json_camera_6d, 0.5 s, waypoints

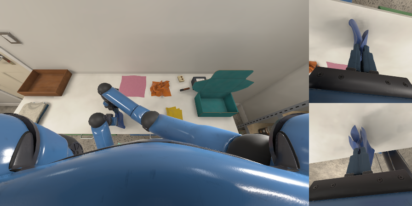R -278 59 755, -1 60 80, 100 1 0, 3. L -275 134 717, -1 22 97, -100 -1 0, 9. Base. Head 0 63. Camera 846, 0 -46 -89
{"right": {"position": [-0.278, 0.059, 0.755], "rotation": [0.009, -0.798, 0.602, 1.000, 0.013, 0.002], "gripper": 0.003}, "left": {"position": [-0.275, 0.134, 0.717], "rotation": [-0.007, 0.974, -0.224, -1.000, -0.008, -0.004], "gripper": 0.009}, "base": [0.000, 0.000, 0.000], "head": [0.000, 1.098]}

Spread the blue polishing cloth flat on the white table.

{"right": {"position": [-0.278, 0.059, 0.755], "rotation": [0.009, -0.798, 0.602, 1.000, 0.013, 0.002], "gripper": 0.005}, "left": {"position": [-0.275, 0.133, 0.717], "rotation": [-0.006, 0.974, -0.225, -1.000, -0.007, -0.004], "gripper": 0.005}, "base": [0.000, 0.000, 0.000], "head": [0.000, 1.098]}
